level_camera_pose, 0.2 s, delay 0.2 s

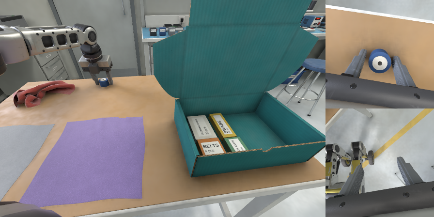R 398 154 -22, -1 100 0, 96 1 -28, 69. L -271 306 575, -1 98 20, 100 0 3, 53. Base. Head 24 39. Camera 323, 0 63 78, 100 0 0
R600538244499600500596501472069 L432576394499598520600500503053 B500500500 E500500

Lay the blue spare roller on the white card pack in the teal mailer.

L432576394499598520600500503047 E499500
